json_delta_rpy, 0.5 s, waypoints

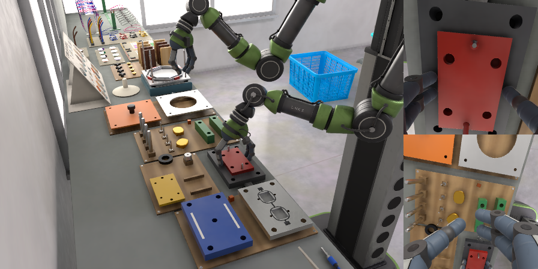R 535 -382 256, 1 -3 -100, -96 -26 0, 12, tips 0 -15 146, 12 14 146, -12 14 146. L 459 -72 32, -1 0 -100, 100 0 -1, 85, tips 0 51 145, 12 -51 147, -12 -52 147. Base. Camera 884 830 737, -28 -81 -52, -94 34 -3

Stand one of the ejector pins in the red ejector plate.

{"right": {"position": {"x": 18.4, "y": 26.8, "z": -31.8}, "rotation": {"roll": -0.7, "pitch": 0.2, "yaw": 6.0}, "thumb": {"thumb_x": 0.0, "thumb_y": -0.3, "thumb_z": 0.1}, "index": {"index_x": 0.0, "index_y": 0.5, "index_z": -0.2}, "middle": {"middle_x": 0.0, "middle_y": 0.5, "middle_z": -0.2}}, "left": {"position": {"x": 1.3, "y": 41.9, "z": 45.1}, "rotation": {"roll": 0.1, "pitch": -0.1, "yaw": 2.6}, "grip": 0.70, "thumb": {"thumb_x": 0.0, "thumb_y": 2.4, "thumb_z": 1.0}, "index": {"index_x": 0.0, "index_y": -0.9, "index_z": 0.0}, "middle": {"middle_x": 0.0, "middle_y": -0.3, "middle_z": 0.0}}, "base": {"forward": -0.2, "left": -0.1, "turn_left": 0.0}}
